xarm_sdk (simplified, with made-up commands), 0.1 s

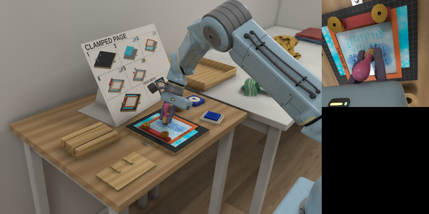R 636 -67 847, 1 45 -89, 100 0 1, 19. Camera 44 682 1383, 56 -69 -46, -76 -65 5
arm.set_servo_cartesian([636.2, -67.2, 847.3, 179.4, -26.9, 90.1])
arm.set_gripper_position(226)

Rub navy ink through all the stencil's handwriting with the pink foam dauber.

arm.set_servo_cartesian([617.3, -67.9, 844.3, 179.7, -26.8, 90.1])
arm.set_gripper_position(0)
